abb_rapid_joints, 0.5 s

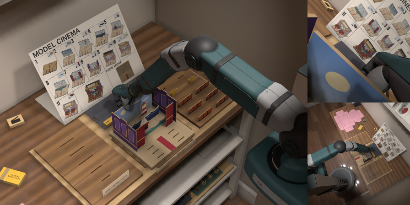R joints 88 74 72 -6 -2, 101 -683 41, -2 -4 -100, 7 -100 4, 15, tips 15 19 125, 16 55 126, 6 44 75. Torso joints 782. Base. Camera 828 322 1380, -45 -52 -73, -75 66 0
MoveAbsJ [87.7,74.4,72.0,-5.5,-1.9], vmax, fine, tool0;
g_MoveTo 15.3;
Set_thumb [15.1,18.8,124.8];
Set_index [16.3,54.5,126.3];
Set_middle [6.1,43.6,74.6];
Set_torso [782.1];
Set_base [0.0,0.0,0.0];

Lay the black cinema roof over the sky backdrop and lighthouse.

MoveAbsJ [87.7,74.5,72.0,-5.5,-1.9], vmax, fine, tool0;
g_MoveTo 0.0;
Set_thumb [16.1,33.6,122.3];
Set_index [18.6,43.0,121.6];
Set_middle [6.2,43.7,69.9];
Set_base [-0.1,0.0,0.0];
